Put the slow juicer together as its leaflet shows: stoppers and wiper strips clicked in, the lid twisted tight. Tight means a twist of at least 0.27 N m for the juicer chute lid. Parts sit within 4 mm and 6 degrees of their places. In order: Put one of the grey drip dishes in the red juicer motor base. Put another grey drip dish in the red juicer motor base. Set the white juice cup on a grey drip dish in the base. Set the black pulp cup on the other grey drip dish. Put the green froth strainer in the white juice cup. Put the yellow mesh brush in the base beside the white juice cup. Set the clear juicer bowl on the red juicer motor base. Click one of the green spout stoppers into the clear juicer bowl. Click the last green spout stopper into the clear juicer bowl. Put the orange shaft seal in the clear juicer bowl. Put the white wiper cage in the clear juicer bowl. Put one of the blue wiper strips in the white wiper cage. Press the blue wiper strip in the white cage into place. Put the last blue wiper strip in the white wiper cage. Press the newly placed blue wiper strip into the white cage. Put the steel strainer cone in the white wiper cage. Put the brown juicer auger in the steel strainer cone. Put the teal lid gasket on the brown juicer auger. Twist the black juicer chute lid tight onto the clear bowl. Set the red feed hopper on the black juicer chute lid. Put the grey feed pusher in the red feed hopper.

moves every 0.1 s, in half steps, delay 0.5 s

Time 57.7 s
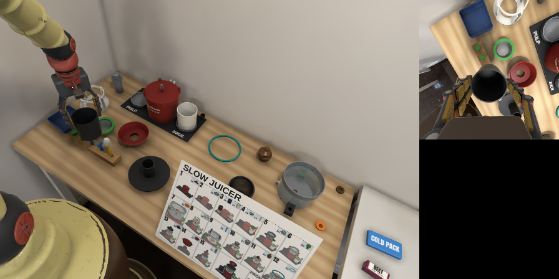C551 R412674414499600499582501558083e416530342

R545476591502506499500
R543476592503506498500
R543476592504506499500
R543478592503506500500
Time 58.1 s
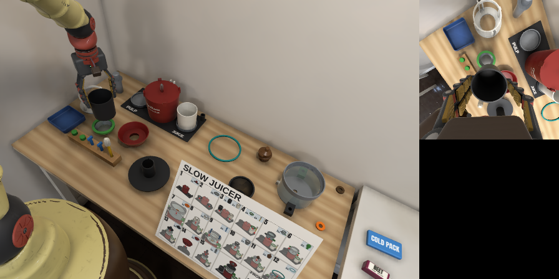C551 R421669435500600499585500553083e420536353

R544482594503506500500
R545490591502506499500
R536512575503506498500
R525536553
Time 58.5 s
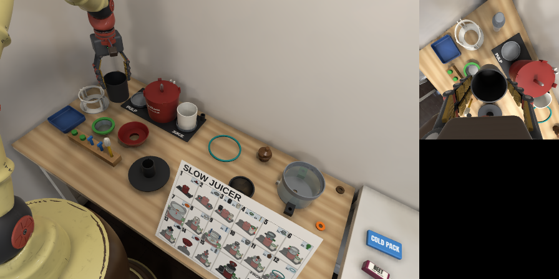C551 R432664458500600500587500549083e424545365

R513560525
R505576504
R500582493
R500578493
